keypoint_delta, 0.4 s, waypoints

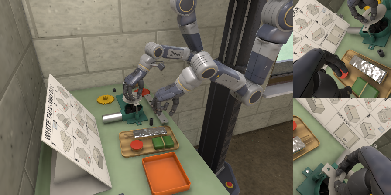R -53 485 819, 0 100 0, -85 0 -52, 14, tips 15 32 123, 22 56 123, 6 67 125, -10 41 57, -21 41 52. L 74 438 632, 0 100 0, 97 0 -26, 28, tips 15 -25 124, 24 -68 126, 7 -68 125, -10 -40 66, -22 -40 59. Base. Camera 601, 0 51 86, 100 -1 0

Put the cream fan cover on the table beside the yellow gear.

R424490519488501493511501507t501518494i500499499m500485494r499501499l500501499 L499500500505501499496501501t499500500i500500500m500500500r500500500l500500500
